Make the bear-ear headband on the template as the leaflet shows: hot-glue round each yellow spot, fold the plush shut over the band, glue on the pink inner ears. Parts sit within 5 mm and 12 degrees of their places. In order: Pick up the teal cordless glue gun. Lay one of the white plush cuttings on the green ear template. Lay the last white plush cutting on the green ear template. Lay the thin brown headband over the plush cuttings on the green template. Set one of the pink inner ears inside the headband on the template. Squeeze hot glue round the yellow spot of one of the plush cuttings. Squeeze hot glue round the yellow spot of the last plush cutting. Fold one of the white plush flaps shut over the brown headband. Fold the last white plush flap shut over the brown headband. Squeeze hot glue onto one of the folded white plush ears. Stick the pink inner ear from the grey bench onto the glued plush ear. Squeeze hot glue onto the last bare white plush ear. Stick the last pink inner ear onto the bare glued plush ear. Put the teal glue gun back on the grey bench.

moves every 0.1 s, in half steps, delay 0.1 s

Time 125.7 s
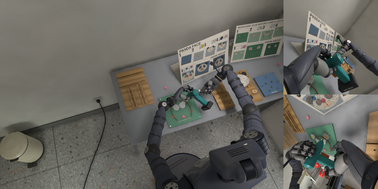C567 R598829396437501422482597516042t515508618i515585619m506544574r490540566l479539560e659803353 L579823391597523496493516402035t515476624i520426626m504425625r488425621l472430609e509811293

hold
R493508492e507500497 L500506504499500496500
R487518484e512500493 L501512508498502494500e513494512
R483518479e513504488 L503514507497502493500e514492514
R480512476499502498500 L501512508500500494500e513492510
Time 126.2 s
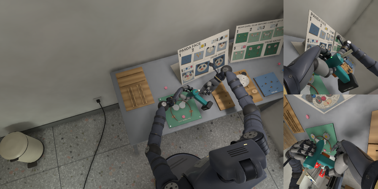C567 R596832393437501422482597516042t515508618i515585619m506544574r490540566l479539560e661803351 L579825392598521495492515401035t515476624i520426626m504425625r488425621l472430609e511810295

R478504472 L501508502499500496500
R478500472
R481500475
R483500479
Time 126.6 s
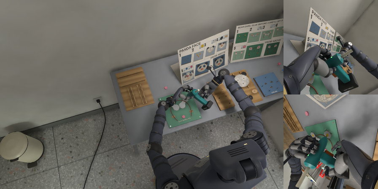C567 R591833388437502423483597516042t515508618i515585619m506544574r490540566l479539560e662806348 L579827393598519495492515401035t515476624i520426626m504425625r488425621l472430609e512810296

R488500487
hold
R499500498
hold
